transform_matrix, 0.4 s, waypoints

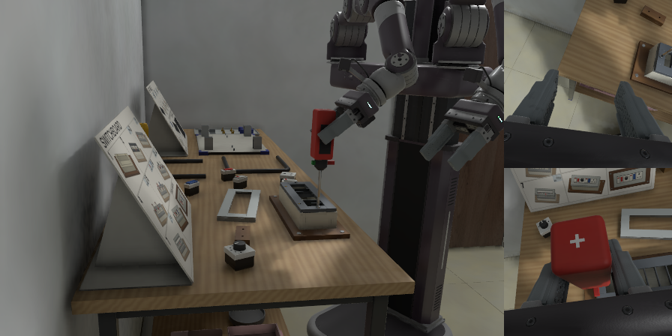R 529 144 229, 69 -37 -63, -49 -87 -2, 46. L 454 383 215, 64 -25 -72, -35 -94 2, 66. Base. Camera 1261 798 398, -61 -75 -25, -78 63 2
right matrix: 0.538 -0.491 0.686 0.529 -0.322 -0.871 -0.371 0.144 0.779 -0.021 -0.626 0.229; gripper: 0.046
left matrix: 0.681 -0.349 0.643 0.454 -0.242 -0.937 -0.252 0.383 0.691 0.016 -0.723 0.215; gripper: 0.066
base: 0.000 0.000 0.000

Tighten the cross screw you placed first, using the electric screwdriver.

right matrix: 0.550 -0.492 0.675 0.530 -0.327 -0.871 -0.367 0.143 0.768 -0.019 -0.640 0.219; gripper: 0.035
left matrix: 0.682 -0.349 0.642 0.455 -0.242 -0.937 -0.252 0.383 0.690 0.016 -0.724 0.214
